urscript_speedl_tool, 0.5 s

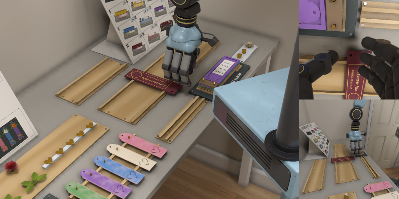R 105 792 1202, 1 100 -1, -53 0 -85, 38, tips 0 -32 176, 30 30 178, 0 30 178, -30 30 178. Camera 853, 0 60 80, 100 1 0

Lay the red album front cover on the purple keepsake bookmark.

speedl(in_tool([-0.141, 0.051, 0.013, 0.00, 0.01, 0.02]), a=5)
rq_move(183)
set_thumb([0.000, 0.000, 0.000])
set_index([0.000, 0.000, 0.000])
set_middle([0.000, 0.000, 0.000])
set_ring([0.000, 0.000, 0.000])
